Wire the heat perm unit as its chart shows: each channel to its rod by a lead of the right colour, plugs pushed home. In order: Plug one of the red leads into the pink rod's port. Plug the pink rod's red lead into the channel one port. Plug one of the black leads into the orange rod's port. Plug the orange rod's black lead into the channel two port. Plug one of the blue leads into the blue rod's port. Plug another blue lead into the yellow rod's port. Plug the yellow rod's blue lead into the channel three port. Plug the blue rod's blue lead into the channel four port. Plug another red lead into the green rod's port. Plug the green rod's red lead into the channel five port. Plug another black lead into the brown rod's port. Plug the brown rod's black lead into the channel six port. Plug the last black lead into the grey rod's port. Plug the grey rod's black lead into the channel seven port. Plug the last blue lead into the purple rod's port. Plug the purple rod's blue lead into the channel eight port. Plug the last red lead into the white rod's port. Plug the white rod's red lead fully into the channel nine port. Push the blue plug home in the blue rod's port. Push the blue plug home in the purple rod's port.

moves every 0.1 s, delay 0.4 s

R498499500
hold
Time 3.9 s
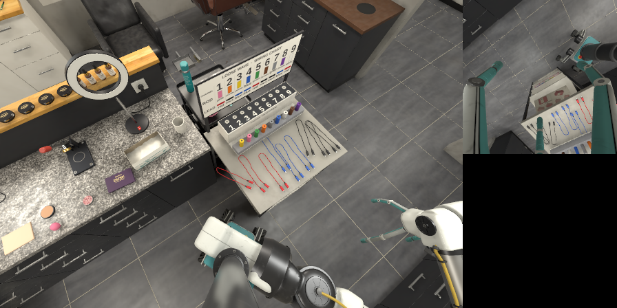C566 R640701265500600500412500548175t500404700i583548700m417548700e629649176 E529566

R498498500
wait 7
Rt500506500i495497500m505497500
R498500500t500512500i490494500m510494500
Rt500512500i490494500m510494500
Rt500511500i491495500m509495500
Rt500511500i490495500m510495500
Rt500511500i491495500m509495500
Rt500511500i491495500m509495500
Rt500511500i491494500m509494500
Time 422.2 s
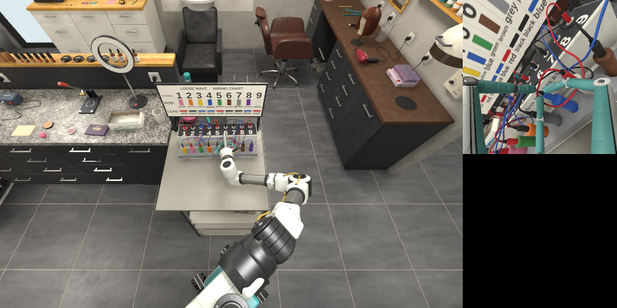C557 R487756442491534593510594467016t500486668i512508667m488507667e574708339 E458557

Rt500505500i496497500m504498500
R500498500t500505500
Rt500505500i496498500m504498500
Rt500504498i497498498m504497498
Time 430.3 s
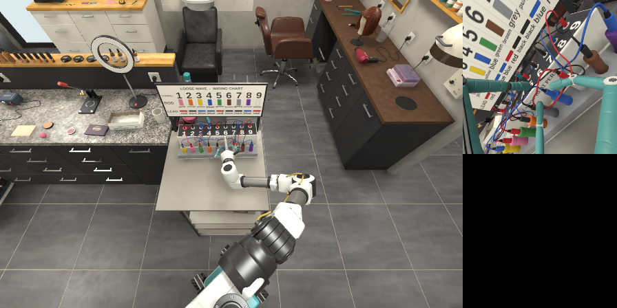C558 R489753435491534593510594467040t500474668i523514668m477513667e578706338 E458557

R500499498
hold
hold
hold
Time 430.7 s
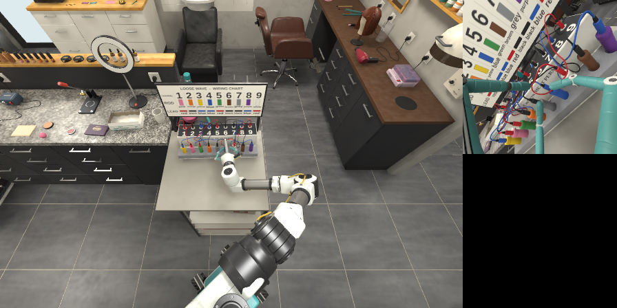C558 R489752429490534593510594467040t500474668i523514668m477513667e579705337 E458557

R508498494t500502500i498499500m502499500
R517498491t500508500i493496500m507496500
R530497489500501500500t500501500i499499500m501500500
R539498490t500505498i494497498m505497498
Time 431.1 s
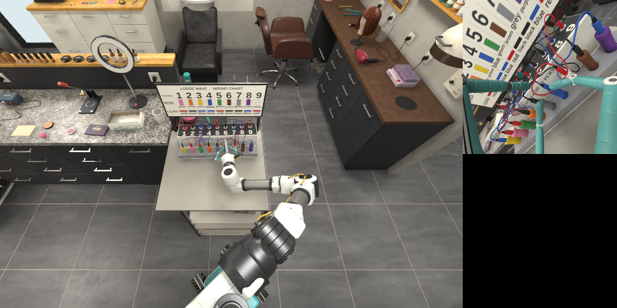C558 R489752429491534593510594467040t500474668i523514668m477513667e580705337 E458557

R548499493500502500500t500503500i498499500m502499500
R554500497t500504501i496498501m504498501
R558501500501502500500t500504501i497498501m503498501
R558502502t500504498i496497498m504498498
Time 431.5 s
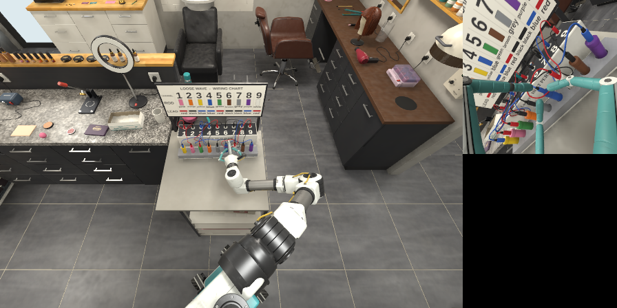C558 R496751427491534593510594467032t500478667i519511668m481511667e584701336 E458557

R550503507500502500500t500510494i489493493m511494494
R540504513t500500501i500500501m501500501
R527505517t500497503i503502503
R519505518
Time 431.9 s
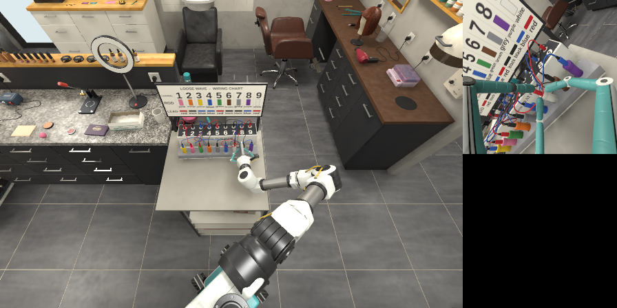C557 R514752426492534594509594467021t500484668i514509668m485508667e593684337 E458557

R510502512m498501501
hold
hold
hold
